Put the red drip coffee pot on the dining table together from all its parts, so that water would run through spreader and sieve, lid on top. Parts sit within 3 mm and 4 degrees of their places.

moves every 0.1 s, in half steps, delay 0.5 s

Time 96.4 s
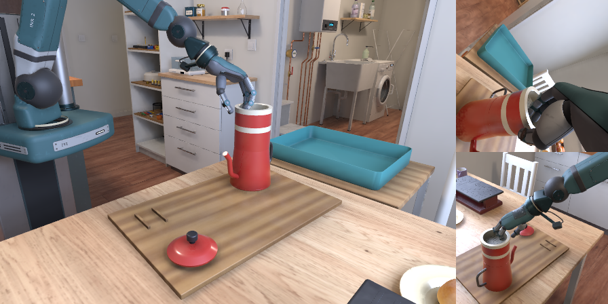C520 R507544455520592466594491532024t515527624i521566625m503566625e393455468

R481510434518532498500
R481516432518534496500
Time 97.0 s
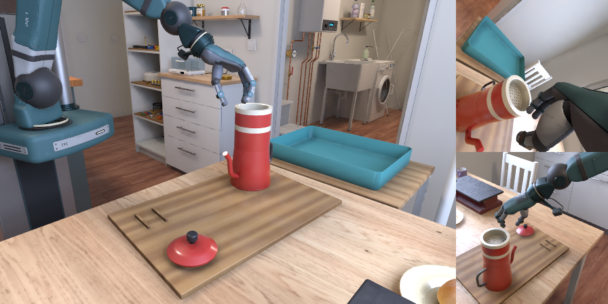C520 R503538443515595471598488513036t515522624i522572625m504572625e388453467

R481528432518534494500
R481530434518532492500
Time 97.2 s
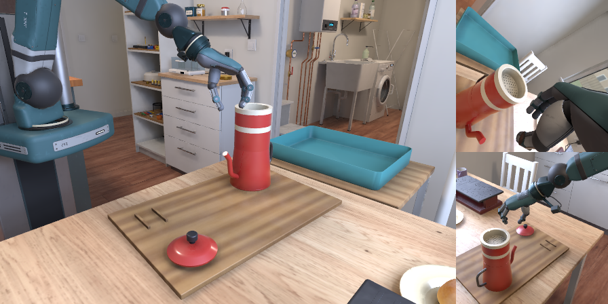C520 R502539438514596475599486503036t515522624i522572625m504572625e388453466

R479532434518532492500
R479532434518534492500
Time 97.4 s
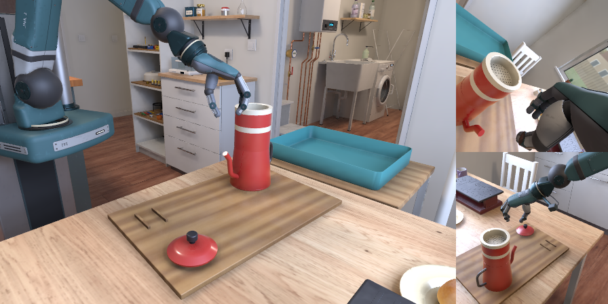C520 R500542431513597480598485489036t515522624i522572625m504572625e389454465

R481534434518532492500
R479536436516532490500
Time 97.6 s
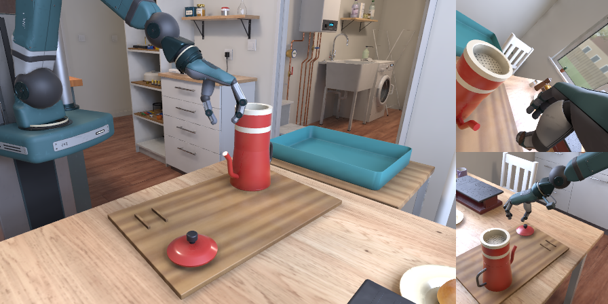C520 R498545425514598486596483476036t515522624i522572625m504572625e390454463

R479538436516532490500
R479540436516532490500
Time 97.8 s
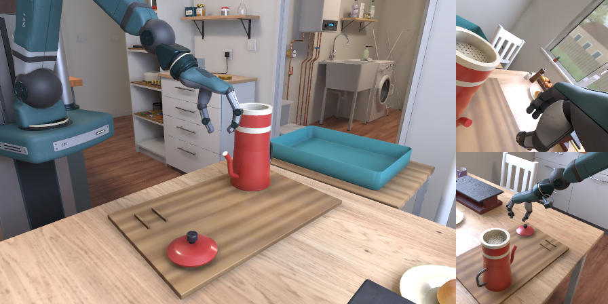C520 R495549416516598492590483460036t515522624i522572625m504572625e392455460

R479542438516532490500
R479544440518532488500
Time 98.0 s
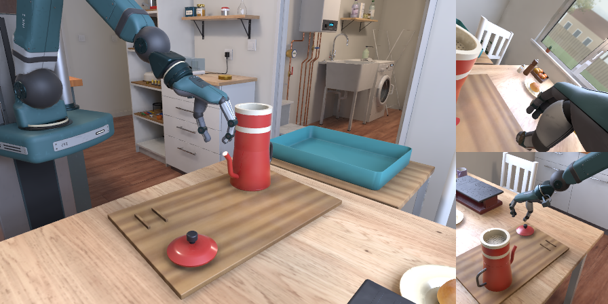C520 R494552412517598496585483450036t515522624i522572625m504572625e393455459

R479544440516532488500
R479546438516532488500
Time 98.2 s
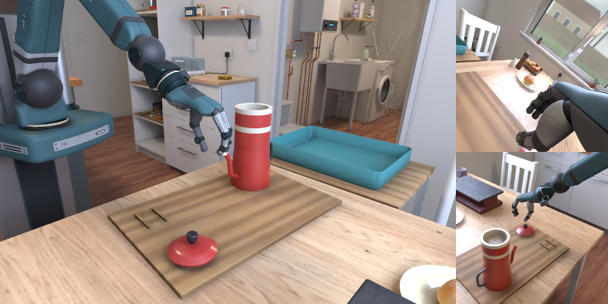C520 R492557404522598501576484437036t515522624i522572625m504572625e396457454

R479550440516532488500
R481550444516530488500
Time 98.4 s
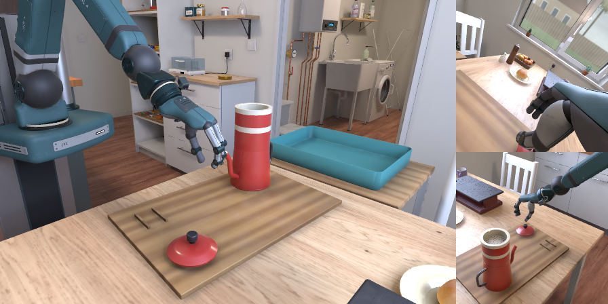C520 R490560399525597503569485429036t515522624i522572625m504572625e397458453

R483546450510524490500
R485538460504514494500
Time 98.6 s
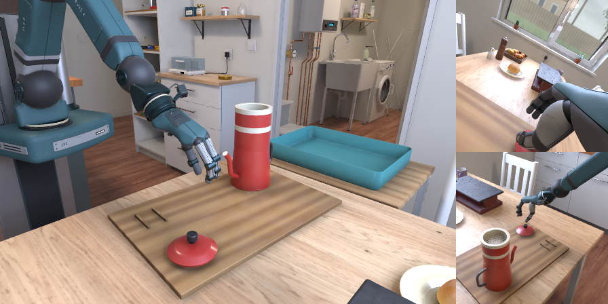C520 R489565393530595506559487421036t515522624i522572625m504572625e399460449

R489526474502508498500
R494512488
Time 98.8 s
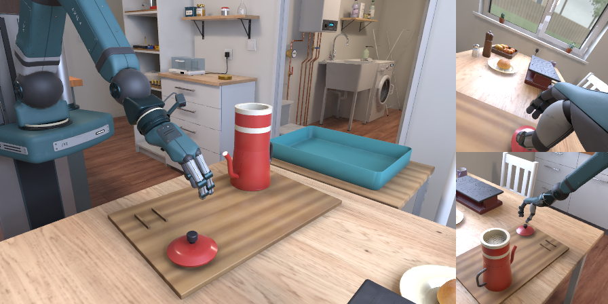C520 R486572385536593509546490412036t515521624i522572625m504572625e403464443

hold
hold
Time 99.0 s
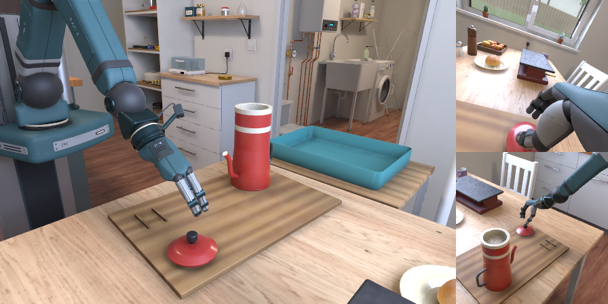C520 R485575381540591510539493408036t515521624i522572625m504572625e404465441

hold
R500518498
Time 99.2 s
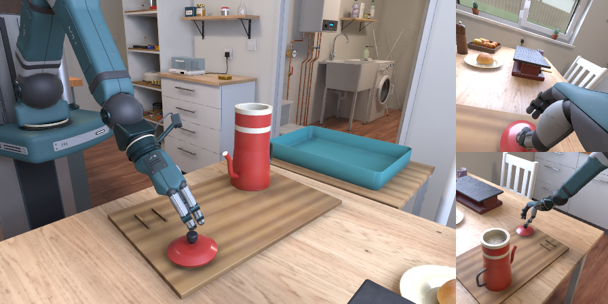C520 R484579378542590509535493406036t515521624i522572625m504572625e406468437

R500536500
R500542500
